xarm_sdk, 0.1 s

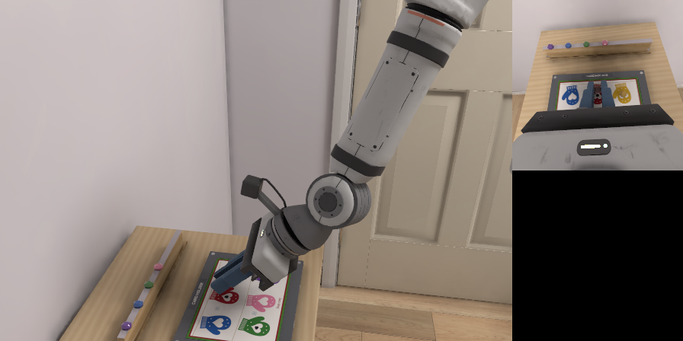R 726 197 42, 72 -12 -68, -17 -99 0, 12. Camera 683 790 548, -1 -88 -48, -100 2 -1
arm.set_servo_cartesian([726.4, 196.8, 41.9, -180.0, -46.8, -9.6])
arm.set_gripper_position(95)

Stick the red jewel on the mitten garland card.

arm.set_servo_cartesian([720.6, 200.0, 30.6, -180.0, -46.7, -9.5])
arm.set_gripper_position(2)
